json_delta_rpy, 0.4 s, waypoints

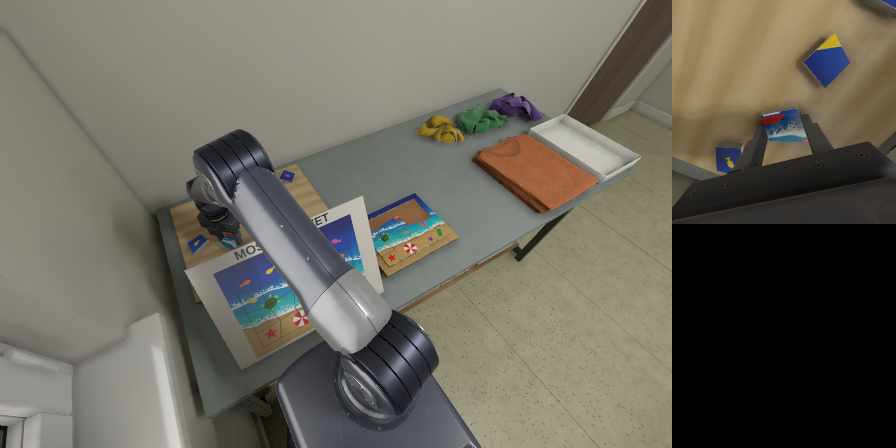R 621 157 829, 0 0 -100, -68 -73 -1, 51. Base. Head -29 53. Camera 7 118 1590, 53 -29 -80, -48 -88 0

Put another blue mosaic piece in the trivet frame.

{"arm": {"position": {"x": -0.3, "y": -1.2, "z": 17.4}, "grip": 0.41}, "base": {"forward": 0.2, "left": 0.2, "turn_left": 0.0}}
